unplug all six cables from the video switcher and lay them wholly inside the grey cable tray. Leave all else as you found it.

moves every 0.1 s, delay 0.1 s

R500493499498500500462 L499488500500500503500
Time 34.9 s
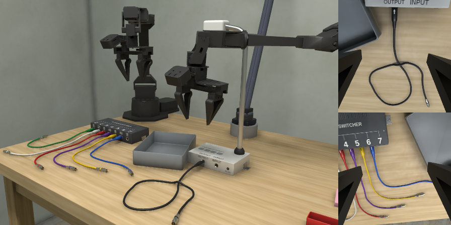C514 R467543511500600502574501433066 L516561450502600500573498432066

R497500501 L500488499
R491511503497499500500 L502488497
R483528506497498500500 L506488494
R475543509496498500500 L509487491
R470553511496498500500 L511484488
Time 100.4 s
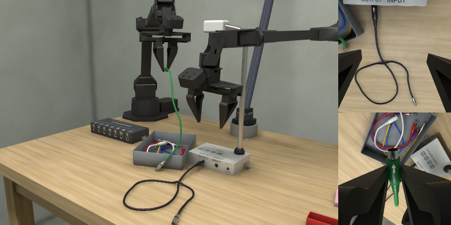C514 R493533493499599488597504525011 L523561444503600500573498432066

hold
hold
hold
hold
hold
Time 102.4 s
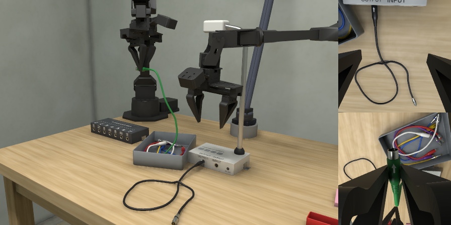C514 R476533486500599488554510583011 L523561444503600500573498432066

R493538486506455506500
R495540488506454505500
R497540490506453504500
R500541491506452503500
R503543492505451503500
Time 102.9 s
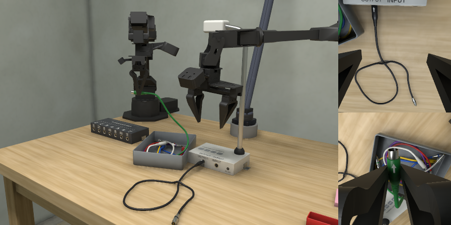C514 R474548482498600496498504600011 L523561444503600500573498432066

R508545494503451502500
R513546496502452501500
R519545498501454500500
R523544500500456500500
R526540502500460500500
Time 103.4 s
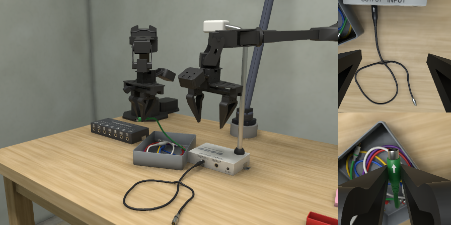C514 R477569480497600501431497573011 L523561444503600500573498432066

R529536504500465500500
R533531505500471500500
R536526507499476500500
R538523509499483500500
R538519510
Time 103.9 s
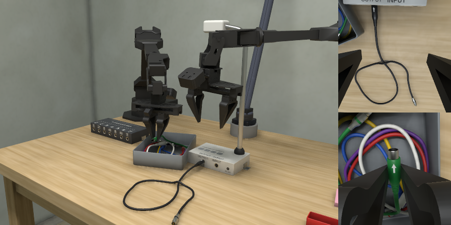C514 R487584482497600501407497537011 L523561444503600500573498432066

R529515508
R518510504
R508504501
hold
hold
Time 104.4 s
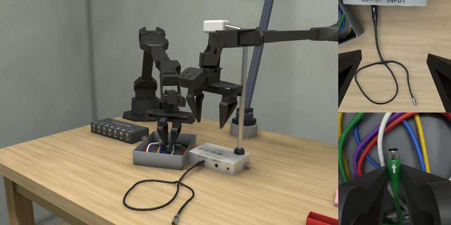C514 R496591484496600501405496531011 L523561444503600500573498432066

hold
hold
hold
hold
hold
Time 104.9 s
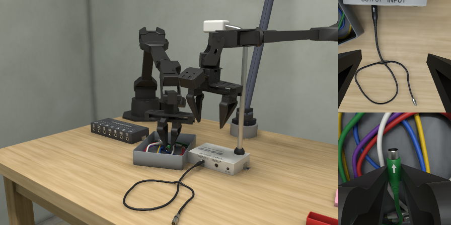C514 R496591484496600501405496531011 L523561444503600500573498432066

hold
hold
hold
hold
hold
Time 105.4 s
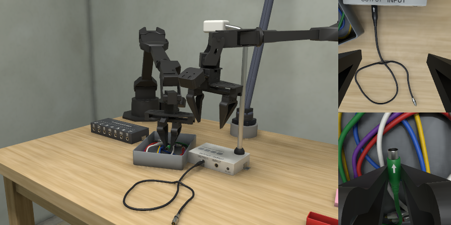C514 R496591484496600501405496531011 L523561444503600500573498432066

hold
hold
hold
hold
hold
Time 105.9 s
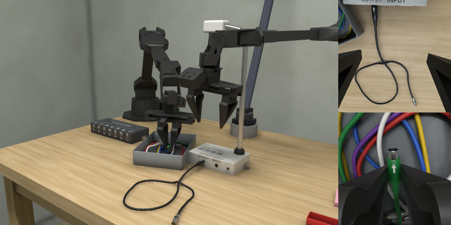C514 R496591484496600501405496531011 L523561444503600500573498432066

hold
hold
hold
hold
hold
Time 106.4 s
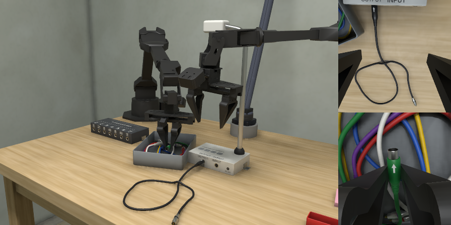C514 R496591484496600501405496531011 L523561444503600500573498432066

hold
hold
R502495498
hold
hold
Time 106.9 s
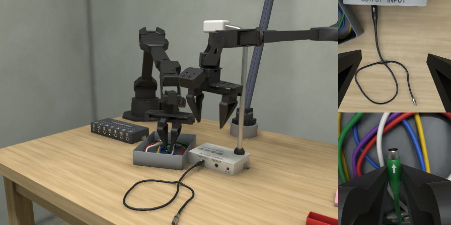C514 R496591484496600501405496531011 L523561444503600500573498432066

hold
hold
hold
hold
hold
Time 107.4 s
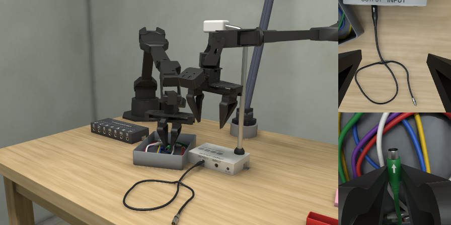C514 R496591484496600501405496531011 L523561444503600500573498432066

hold
hold
hold
hold
R502496498
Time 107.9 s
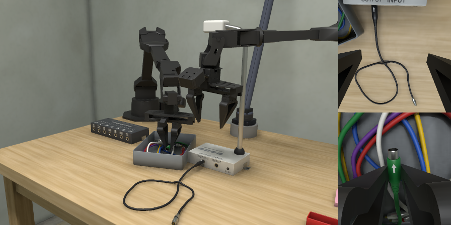C514 R496591484496600501405496531011 L523561444503600500573498432066

R502498498498500499517
R502499498
R502498499
hold
R501493499
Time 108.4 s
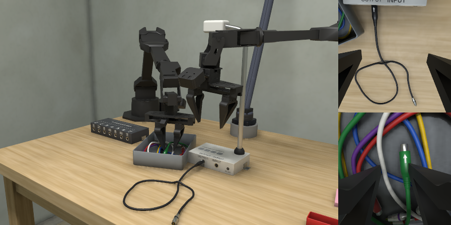C514 R496592484497600500405497531028 L523561444503600500573498432066

R500481498
R498465497499502500538
R490442494498513500500
R479422488495527500500
R461411483493541500500
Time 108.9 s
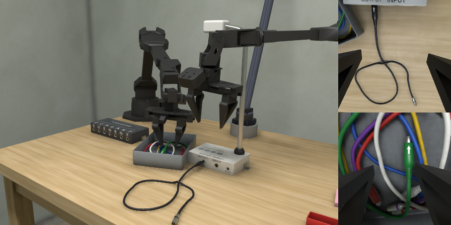C514 R495587485496600505407494537046 L523561444503600500573498432066

R445412479492549500500
R433422478493552500500
R431433480493550500500
R441451483495541500500
R457469487496529500500
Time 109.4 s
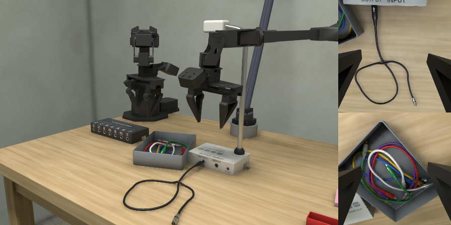C514 R475561479497600502449497586066 L523561444503600500573498432066

R475480491497517500500
hold
hold
hold
hold
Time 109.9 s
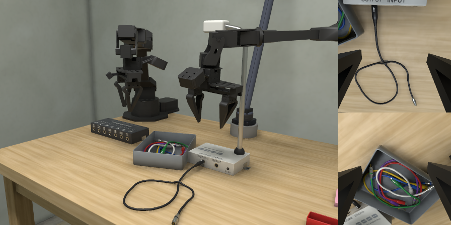C514 R466557476497600502466497594066 L523561444503600500573498432066

hold
hold
hold
hold
hold
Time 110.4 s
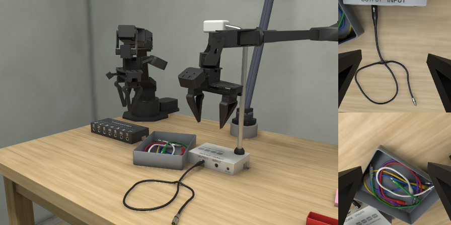C514 R466557476497600502467497594066 L523561444503600500573498432066

hold
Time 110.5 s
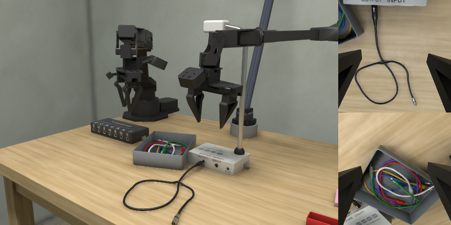C514 R466557476497600502467497594066 L523561444503600500573498432066

hold
hold
hold
hold
hold
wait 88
done
